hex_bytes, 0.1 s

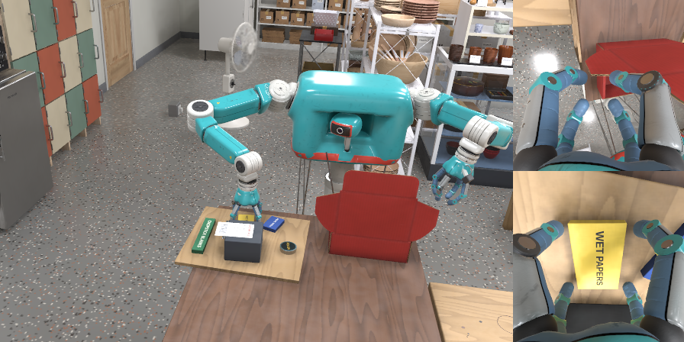R 3 909 1451, 0 100 1, 68 1 -73, 97, tips 0 -55 123, 55 0 123, 0 55 123, -56 0 124. L 573 687 1265, -25 97 4, -79 -18 -59, 38, tips 0 26 123, 26 0 123, 0 -26 123, -26 0 123. Base. Camera 940, 2 45 90, 100 -4 0

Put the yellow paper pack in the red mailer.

8017F681980080080052180084480079D8007FF80079D7FF8688007FF800800800800800800B37800800800800800800800800800800800800800800800
